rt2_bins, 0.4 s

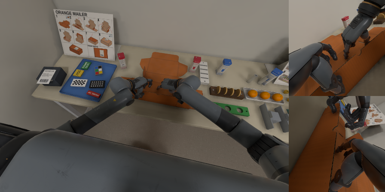R 549 -35 18, 26 -3 -96, 28 96 4, 67, tips 17 -11 122, 28 100 125, 6 44 75, -13 40 67. L 495 85 62, 8 -31 -95, -93 32 -18, 27, tips 17 -16 107, 27 -77 109, 6 -44 75, -13 -40 67. Base. Camera 110 14 672, 49 10 -87, 21 -98 0

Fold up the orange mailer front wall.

0 128 128 128 128 128 128 118 128 128 128 128 128 128 128 128 128 128 128 128 149 134 121 148 116 160 183 129 128 128 128 128 128 128 128 128 128 128 128 128 128 128
